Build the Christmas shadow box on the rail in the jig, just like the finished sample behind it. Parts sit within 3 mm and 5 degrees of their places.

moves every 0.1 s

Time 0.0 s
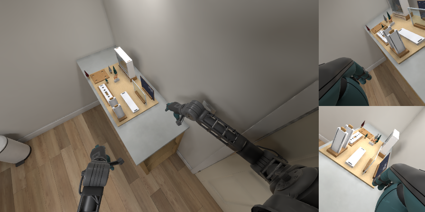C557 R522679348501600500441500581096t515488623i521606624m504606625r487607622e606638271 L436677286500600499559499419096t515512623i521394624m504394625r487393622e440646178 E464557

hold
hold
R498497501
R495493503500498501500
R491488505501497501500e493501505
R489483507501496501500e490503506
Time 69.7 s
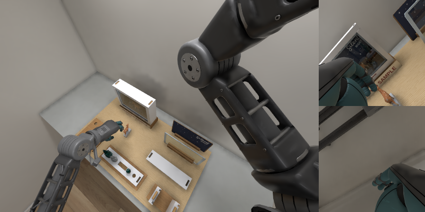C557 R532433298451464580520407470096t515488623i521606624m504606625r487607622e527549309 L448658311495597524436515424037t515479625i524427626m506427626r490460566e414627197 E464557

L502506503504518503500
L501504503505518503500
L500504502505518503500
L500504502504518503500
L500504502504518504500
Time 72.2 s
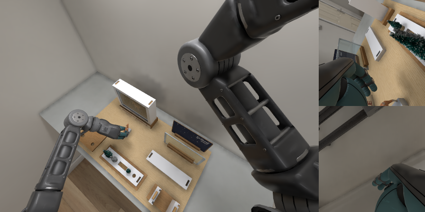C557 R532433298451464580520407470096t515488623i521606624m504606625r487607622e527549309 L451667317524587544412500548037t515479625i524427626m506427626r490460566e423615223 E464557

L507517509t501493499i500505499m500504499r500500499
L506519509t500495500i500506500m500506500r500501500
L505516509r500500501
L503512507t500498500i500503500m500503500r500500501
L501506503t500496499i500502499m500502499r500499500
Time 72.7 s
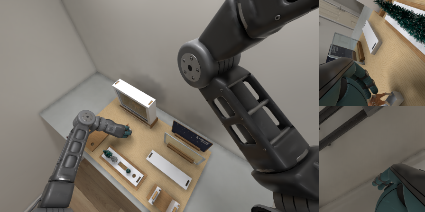C557 R532433298451464580520407470096t515488623i521606624m504606625r487607622e527549309 L454675321525586544412501547026t515474624i523433626m506433626r490460566e430615229 E464557

Lt500498500i500501500m500501500
L500501500t500497499i500503499m500503499r500500499
Lt500498500i500503500m500504500r500501500
Lt500497500i500504500m500505500
Lt500498501
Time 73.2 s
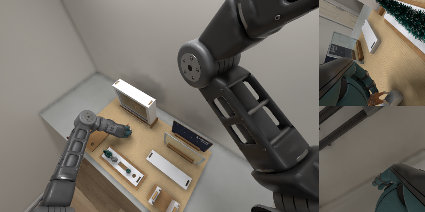C557 R532433298451464580520407470096t515488623i521606624m504606625r487607622e527549309 L454676322524586544412501547017t515470624i523437625m506438625r490460566e430615230 E464557

Lt500498501i500504501m500504501
Lt500497500i500504500m500505500
Lt499500500i500505500m500505500
Lt500496499i500502499m500501499
Lt501489497i499504498m500502498r500499498
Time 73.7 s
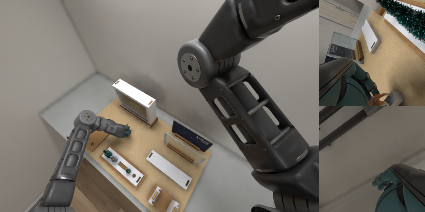C557 R532433298451464580520407470096t515488623i521606624m504606625r487607622e527549309 L454676322524586544412501547014t515470625i524441626m506442626r490460566e430615229 E464557

Lt502483495i499505498m500504497r500500497
Li499506498m500506497r500500497
Li499507498r500500497
Lt501487496i499508497m500507497r500500497
Lr500500497
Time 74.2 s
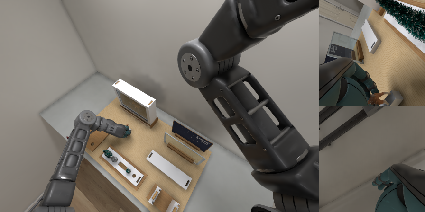C557 R532433298451464580520407470096t515488623i521606624m504606625r487607622e527549309 L454676322524586544412501547011t515467624i524440625m506441625r490460562e430615229 E464557

Lr500500497
hold
L500498500t501486496i498507498r500499497
L500490500
L500483499500499500500
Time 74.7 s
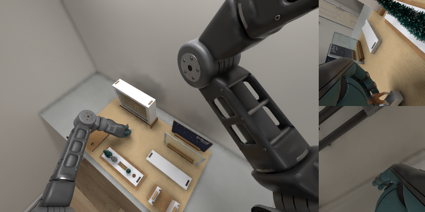C557 R532433298451465580520407470096t515488623i521606624m504606625r487607622e527549309 L455675321524586544412501547011t515467624i524440625m507441625r490459557e430615229 E464557

L500481495500495500500r500499499
L501484489499491500500e479509476
L502486484500487500500
L502488481500483500500r500499499
L502488479500482500500
